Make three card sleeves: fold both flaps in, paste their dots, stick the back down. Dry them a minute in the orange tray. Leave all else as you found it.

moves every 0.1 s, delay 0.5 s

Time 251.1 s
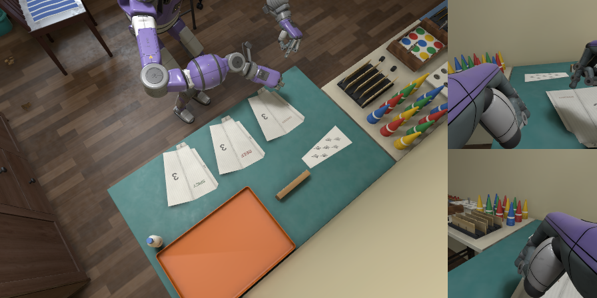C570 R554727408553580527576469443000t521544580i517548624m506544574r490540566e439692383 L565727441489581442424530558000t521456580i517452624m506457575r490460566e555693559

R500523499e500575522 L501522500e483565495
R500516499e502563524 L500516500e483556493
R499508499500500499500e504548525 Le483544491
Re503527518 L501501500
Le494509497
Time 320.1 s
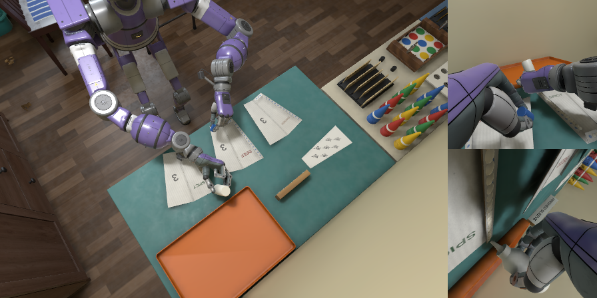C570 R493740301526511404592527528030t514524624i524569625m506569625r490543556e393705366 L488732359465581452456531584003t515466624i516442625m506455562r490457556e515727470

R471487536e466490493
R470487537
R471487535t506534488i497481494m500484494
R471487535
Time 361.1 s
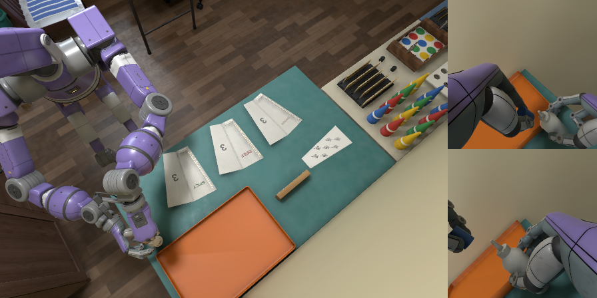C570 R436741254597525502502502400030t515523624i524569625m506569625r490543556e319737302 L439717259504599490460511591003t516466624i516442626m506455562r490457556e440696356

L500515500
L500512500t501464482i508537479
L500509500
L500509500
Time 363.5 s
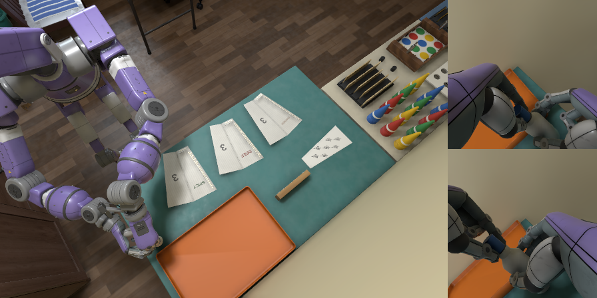C570 R436741254597525502502502400030t515523624i524568625m506569625r490543556e319737302 L437729254505599489460512591001t506465623i517443625m506455562r490457556e436702354

Lt500501499i500499499
Lt500502499i500499499
Lt501505500i499496500m500500502r500501502
Lt505509501i499490500m500503504r500501505
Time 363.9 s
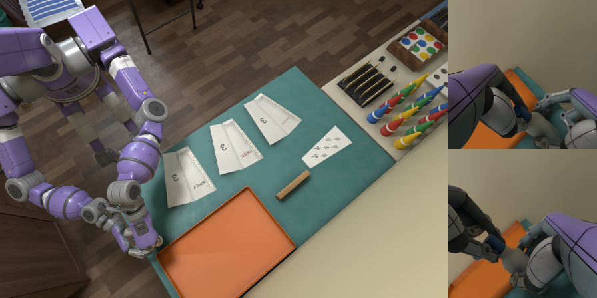C570 R436741254597525503502502400030t515523624i524568625m506569625r490543556e319737302 L437729254504599490460511591003t506466623i516442626m506455562r490457556e436701354

L500498500t507507501i499489500m500500505r500503507
L500489500t506504501i499493500m500502506r500502507e502491499
L500480500t504501501i500499500m500500506r500501505
L500477501496500500500m500500506r500500503
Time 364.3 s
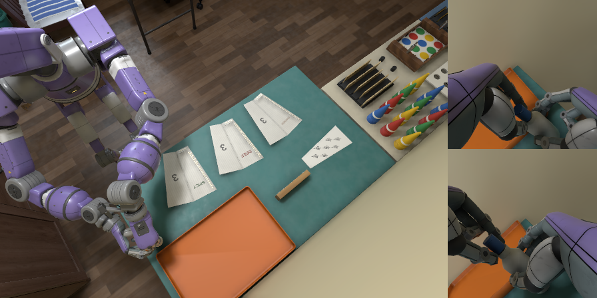C570 R436741254597525502502502400030t515523624i524568625m506569625r490543556e319737302 L438729255504599490460510591007t506469623i516439625m506455563r490457556e436701354

L500480502491500500500t502500500
L501484503486500499500r500500501
L501487502485500499500m500500502
L500493502490500500500m500500501
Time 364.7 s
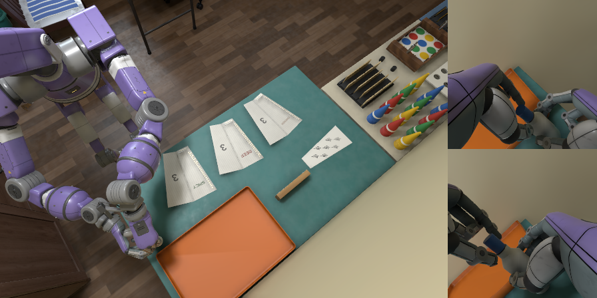C570 R436741254597525502502502400030t515523624i524568625m506569625r490543556e319737302 L438725255504599490460511591018t513476624i515429625m506457570r490460564e437698354

hold
hold
hold
Lt504498501i499496501m500500501
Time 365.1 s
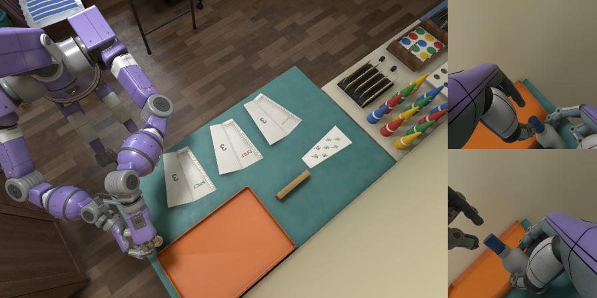C570 R436741254597525503502503400030t515523624i524568625m506569625r490543556e319737302 L438717255505596473460527588018t515476624i515430625m506457573r490460566e442702359

Lt528485498i500479500m499499514r500501507
Lt547465485i501452491m497470546r498492534
Lt547447468i508441479m495418544r495451553
Lt522440457i510453476m499398516r492406532
Lt495450462i509475482m501422487r492404497
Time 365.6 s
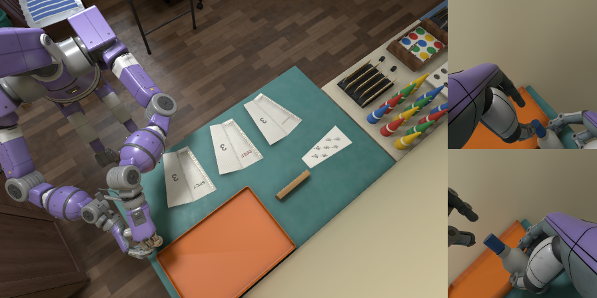C570 R436741254597525502502503400030t515523624i524568625m506569625r490543556e319737302 L438717255505595470460529587018t515476624i515430625m506457574r490460566e443703360

Lt486470477i505490491r498440477
Lt491490493i501500501m501493494
Lt498506505i494523518m499520512r502504503
Lt495521513i491556528m499568515r503549521
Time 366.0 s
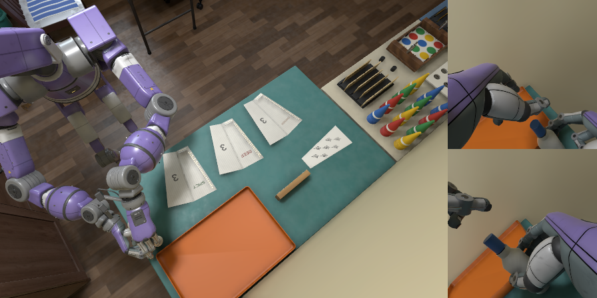C570 R436741254597525502502503400030t515523624i524568625m506569625r490543556e319737302 L438717255505595470460529587030t568436605i519376614m502407627r486437614e443703360

Lt484534513i492579520m501597482r506591502
Lt471544503i498568506m503579455r507590464
Lt471539495i501540497m503537452r505554451
Lt479525494i501515497
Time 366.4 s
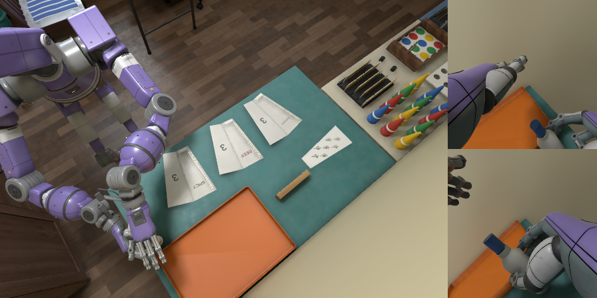C570 R436741254597525502502503400030t515523624i524568625m506569625r490543556e319737302 L438717255505595470460529587026t559398575i525362603m504353608r482356599e443703360

Lt490511496
Lt497503498i500504499r500500494
L500502500t498502498i500503499r500500495
L500506500
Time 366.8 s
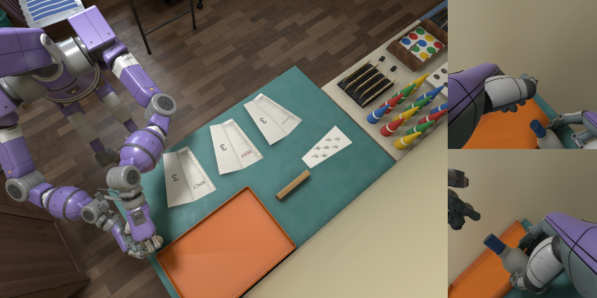C570 R436741254597525502502503400030t515523624i524568625m506569625r490543556e319737302 L438717255505595470460529587000t538436587i517443627m505454589r489455590e443703360

L500510501
L500512501t499501499
L500510501
hold
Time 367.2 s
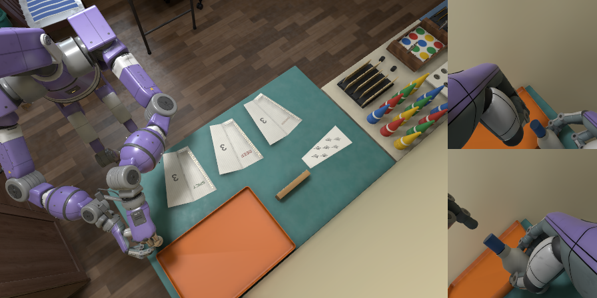C570 R436741254597525502502503400030t515523624i524568625m506569625r490543556e319737302 L438717255505595470460529587000t524454582i517450625m507456574r490460569e443703360

hold
hold
L500501500
L500504500
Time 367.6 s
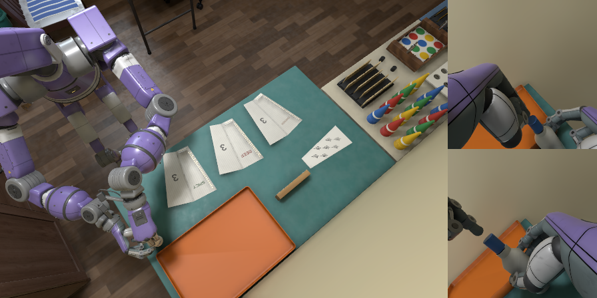C570 R436741254597525502502503400030t515523624i524568625m506569625r490543556e319737302 L438721255505595470460529587000t522456580i517452625m507456574r490460566e443706361

L500507500
L500508501
L500511501
L500513500
L500514500
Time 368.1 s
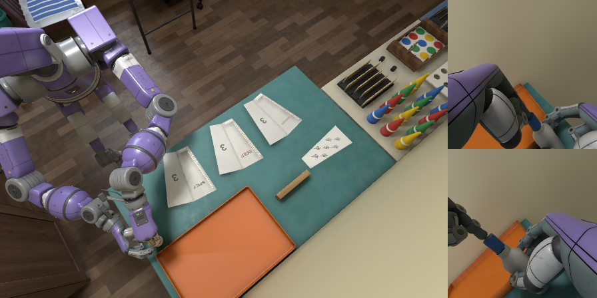C570 R436741254597525502502503400030t515523624i524568625m506569625r490543556e319737302 L438722255505595470460529587000t521456580i517452625m507456574r490460566e443706361

Li500503499
hold
hold
L500515500i501503499
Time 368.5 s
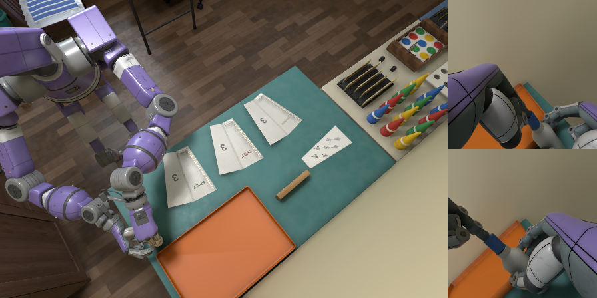C570 R436741254597525502502502400030t515523624i524568625m506569625r490543556e319737302 L438722255505595469460531586000t521456580i517450625m507456574r490460566e443707362

L500518500i501504499
L500520500
L500521500
L500522500
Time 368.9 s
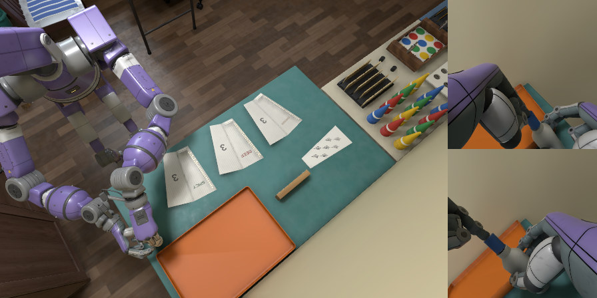C570 R436741254597525502502502400030t515523624i524569625m506569625r490543556e319737302 L438722255505595468460531586000t521456580i517451625m507456574r490460566e443707362

Li500502499
L500523500
Li500502499
Li500502499
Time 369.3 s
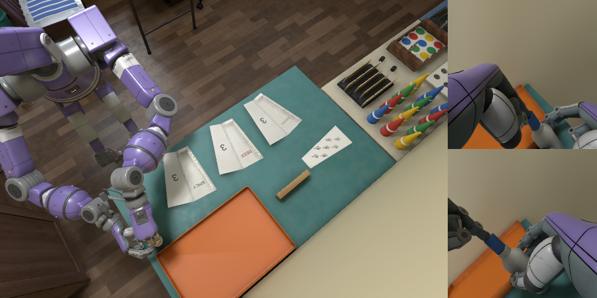C570 R436741255597525502502502400030t514524624i524569625m506569625r490543556e319737302 L438723255506594467460532586000t521456580i517452625m507456574r490460566e443708362

hold
hold
L500524500
hold
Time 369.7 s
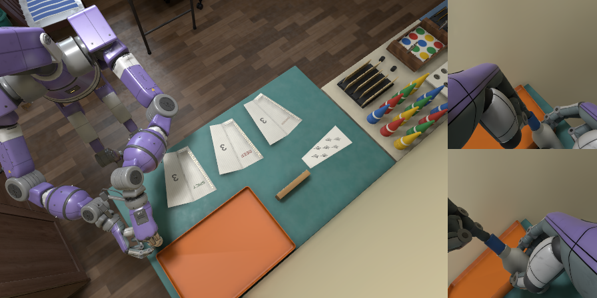C570 R436741255597525502502502400030t514524624i524569625m506569625r490543556e319737302 L438723255506594467460532586000t521456580i517454624m507456574r490460566e443708362

hold
hold
Rt507534487
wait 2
Rt503518496i499491498m499492498 L500514500
Rt499500500i500499500m500499500 L500504500i500501500
Rt500499500i500501500m500501500 L500494500
R500500499t500499500i500502500m501502500 L500486504i500500499
Ri500503500m500502500 L502484520i500498501
Rt501499500i500503500m500503500 L504490537
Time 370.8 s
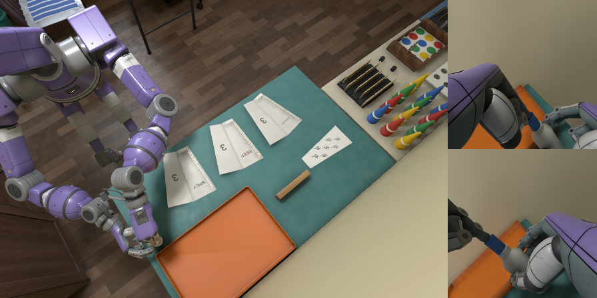C570 R436741255597525502502502400031t514523624i524569625m506569625r490543556e319737302 L438723255505594468460532586000t521457580i518454624m507456574r490460566e443708362

Rt501492499i500508500m500508500r500499504 L505497548i500498501
R498501500t501489500i500511500m500512500r500498506 L504501551i499498501e526511539
R488498500t501492500i500508500m500508500r500498508 L502507552498500503500e524514545
R477495500 L500514552496499507500
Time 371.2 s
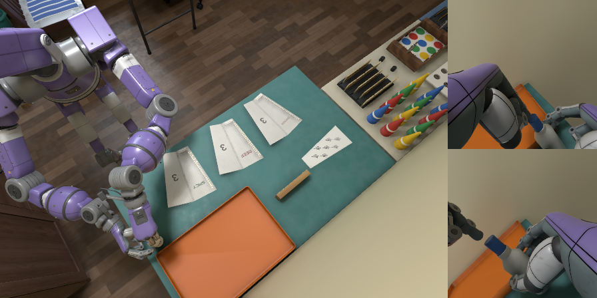C570 R436741254597525503502502400036t514520625i524571625m506572625r490543556e319737302 L438718259505595470460530587000t521457580i518455623m507456574r490460566e445706363

R471494499r500499504 L496520549494499511500
R470494499 L494526548493499514500
R468492499r500500502 L493528546492498515500
R464489500499500501500t500501500 L493530546491498516500
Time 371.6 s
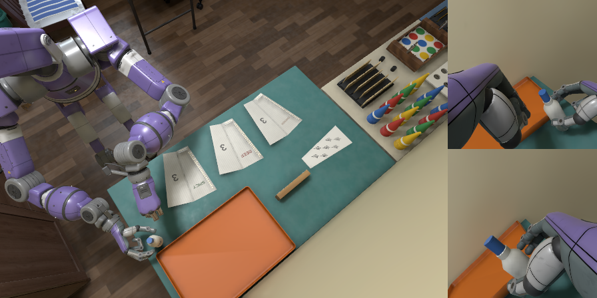C570 R434740254597525502502502400056t515511624i524581626m506582625r490541561e317737302 L440718279504595468459531586000t521456580i517453624m507456574r490460566e455712379

R463487505498498503500e460482495 L493530545491498516500e497514570
R468487511495496506500e461476493 L493527542491499514500
R482492520490491511500e473473490 L495517527495500509500
R497498528485487516500e487473487 L498507511498500504500
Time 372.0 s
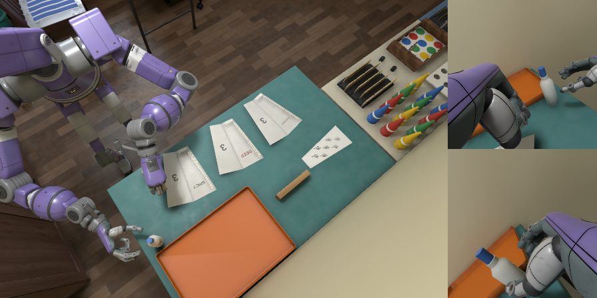C570 R421737254597525502502502400057t515510624i524582626m506583625r490540565e304735301 L437728299488590458452532582000t521456580i517454624m507456574r490460566e459723403

R507502531483485519500 L500501500
R509503533483485520500
R509502535483485520500
R509503536483485520500
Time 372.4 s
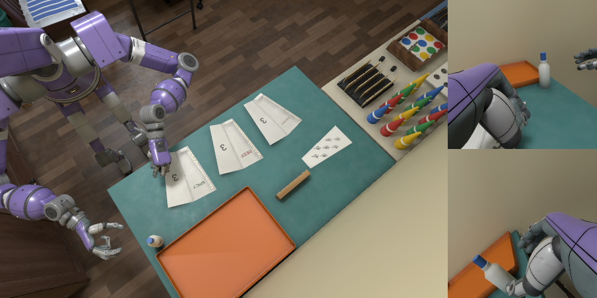C570 R409733259594534506508495400056t515511624i524582626m506583625r490540566e289726299 L434738315473581448445531577000t521456580i517454624m507456574r490460566e457726428

R510503536483485520500
R510503535484485519500
R506501522490491512500e514488492
R502500508496496505500
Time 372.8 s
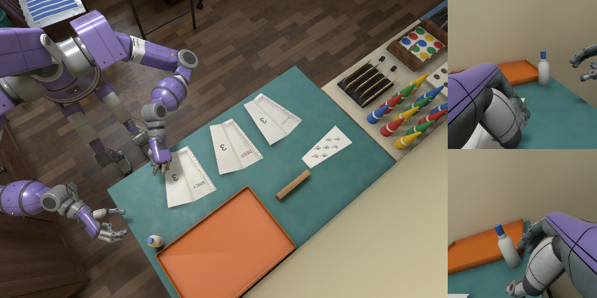C570 R411735273578561512533476408056t515511624i524582626m506583625r490540566e290717293 L434738315472581448444531577000t521456580i517454624m507456574r490460566e457726428

hold
hold
Ri500501500
Rt516506501i500510499m500504501r500500501
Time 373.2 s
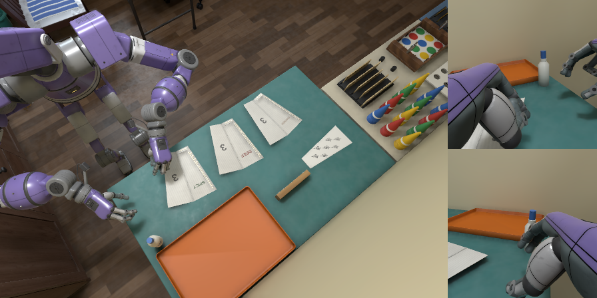C570 R414737286559580510555469423056t515511624i524582626m506583625r490540566e297711289 L434738315472581448444531577000t521456580i517454624m507456574r490460566e457726428

Rt542530493i501529494m500518502r499500518
Rt553553477i502549482m499543497r497523546
Rt537569460i502548474m498556484r494574548
Rt505567454i502532478m498546480r493601514
Rt486545468r495581486
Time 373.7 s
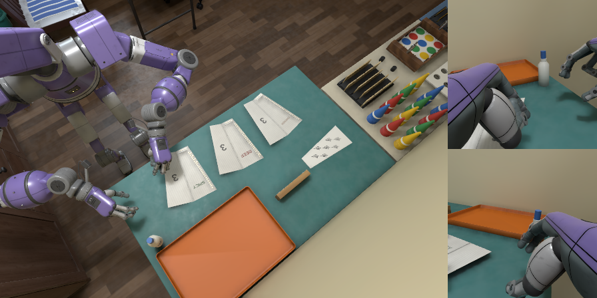C570 R414737286558581510556469423056t516511624i524583626m506583625r490540566e297711288 L434738315472581448444531577000t521456580i517454624m507456574r490460566e457726428

Rt482523485m500510491r499529486
Rt490503501i496491509m500499501r500504497
Rt496487510i490462526m499457518r501479513
Rt491471514i491429529m500411504r504430510
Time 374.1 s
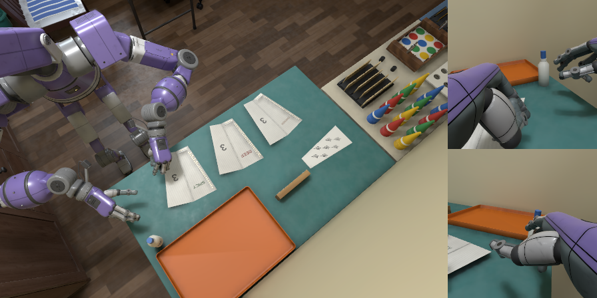C570 R414737286558581510556469423048t574570597i526634606m505633619r486583621e297711288 L434738315472581448444531577000t521456580i517454624m507456574r490460566e457726428

Rt480459509i495420516m502405467r507407475
Rt469454499i499446503m502440454r506428451
Rt476467494i500470496r504471453
Rt485483495
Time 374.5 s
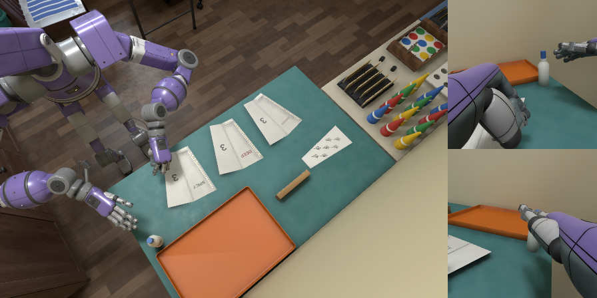C570 R414737286558581510556469423025t557602575i525638604m505647609r483636605e297711288 L434738315472581448444531577000t521456580i517454624m507456574r490460566e457726428

Rt495494497m500499494r500500493
Rt497497498m500500495
Ri500501500 B500502499
Ri500499500 B499506498
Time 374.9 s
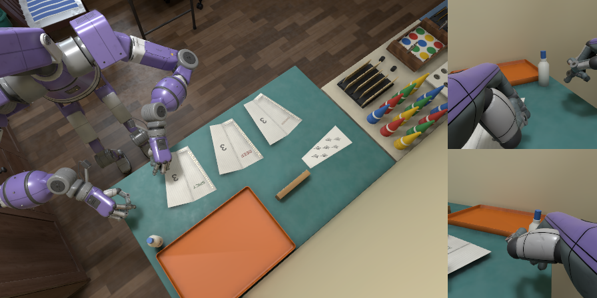C570 R414737286558581510556469423000t532557586i517556627m506545584r490541579e297711288 L434738315472581448444531577000t521456580i517454624m507456574r490460566e457726428

B499511497
B498516496
B498520494
B498523493
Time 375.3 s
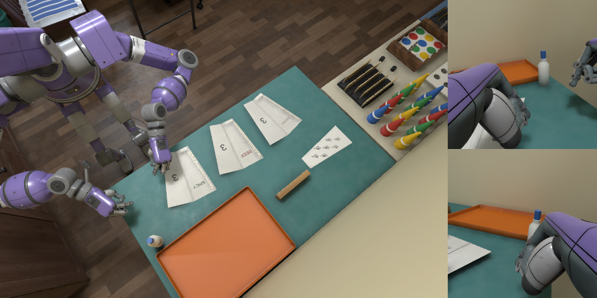C570 R414737286558581510556469423000t522545581i517548625m506544575r490540566e297711288 L434738315472581448444531577000t521456580i517454624m507456574r490460566e457726428

B498526492
B497530492
B496532491
B496534490
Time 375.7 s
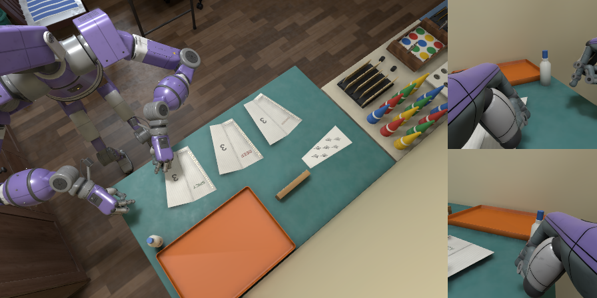C570 R417737289558581510555469423000t521544580i517548625m506544575r490540566e301711293 L437738317472581448445531578000t521456580i517454624m507456574r490460566e462726431

B496537489
B497539488
B497539488
B496539489
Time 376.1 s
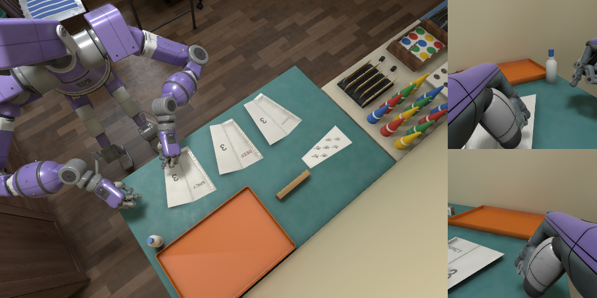C570 R423737295558581508554469421000t521544580i517548625m506544575r490540566e307711302 L443738322471581449447531579000t521456580i517454624m507456574r490460566e471726436

B496539489
R500500501 B496538489
B496537489
B497535489
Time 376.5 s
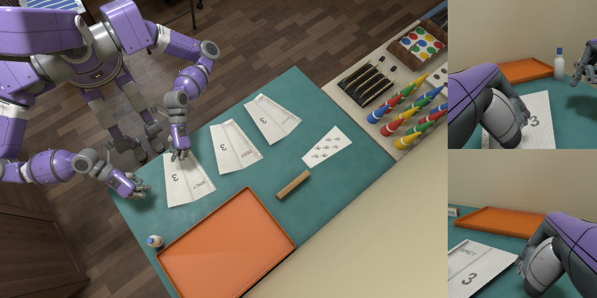C570 R431737302558581506551469420000t521544580i517548625m506544575r490540566e316711314 L452738330469581450449531581000t521456580i517454624m507456574r490460566e484726442

B497534490
B497530491
B497527492
L499500500 B498524493
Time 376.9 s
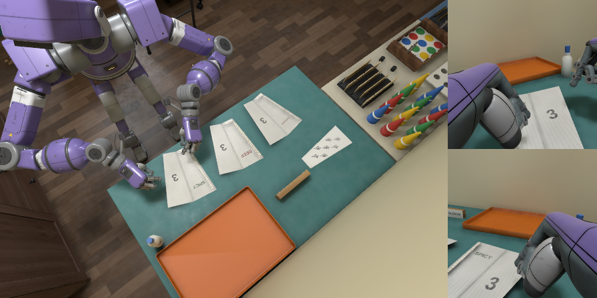C570 R440737310559581504548469418000t521544580i517548625m506544575r490540566e325711325 L462738337467581451452531582000t521456580i517454624m507456574r490460566e498726448

B498520494
B498516495
B499512496
B499508498
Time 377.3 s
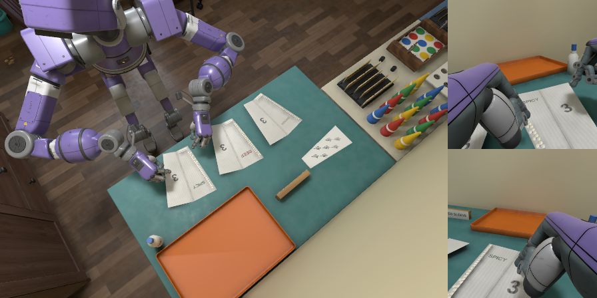C570 R447737317559581503546469417000t521544580i517548625m506544575r490540566e332711334 L471738342466581452454531583000t521456580i517454624m507456574r490460566e509726452

hold
hold
hold
hold
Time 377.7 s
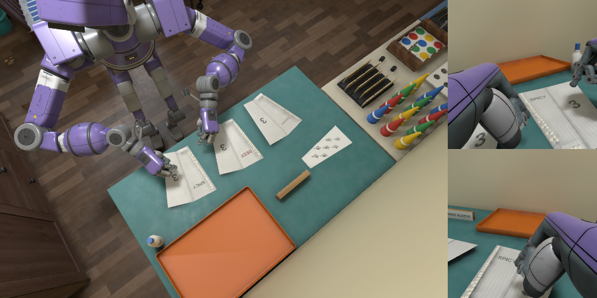C570 R452737320559581502544469416000t521544580i517548625m506544575r490540566e337711339 L475738345465581452456531584000t521456580i517454624m507456574r490460566e515726455

hold
R490506486 L503505483
R479512472501500501500 L505509466501500501500
R473515465502500501500 L506511457502500501500
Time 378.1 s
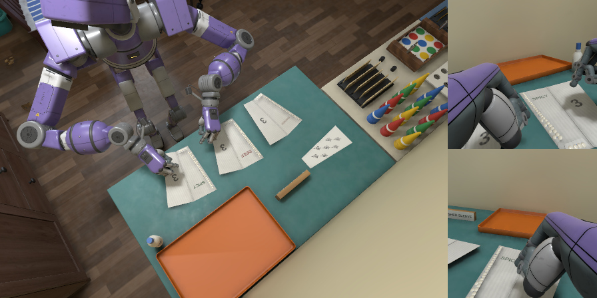C570 R452737321559581502544469416000t521544580i517548625m506544575r490540566e337711340 L476738346465581452456531584000t521456580i517454624m507456574r490460566e515726455

R474514466502500500500 L506511458
R477515470 L506513459501500500500
R482518474501500500500 L506515463
R489521483e498499501 L504520474501500500500
